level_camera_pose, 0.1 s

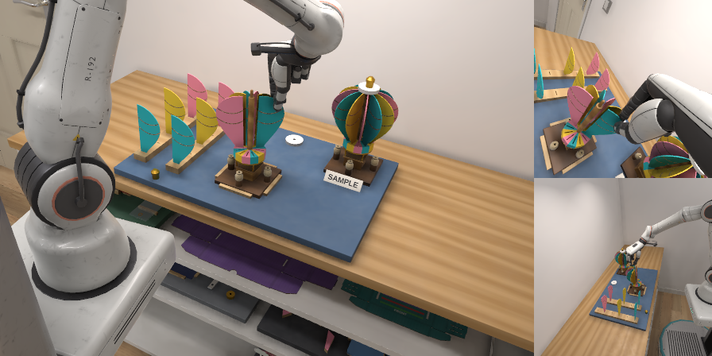R 51 523 1026, -5 99 13, -20 -13 97, 0, tips 22 56 176, 23 74 179, 9 64 89, -14 61 79, -31 60 72. Base. Camera 1613, 3 59 81, 100 -5 0
R513631507495599513480487597000t500500500i500500500m500500500r500500500l500500500 B500500500

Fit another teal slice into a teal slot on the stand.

Rt500499500i500501500l501500500
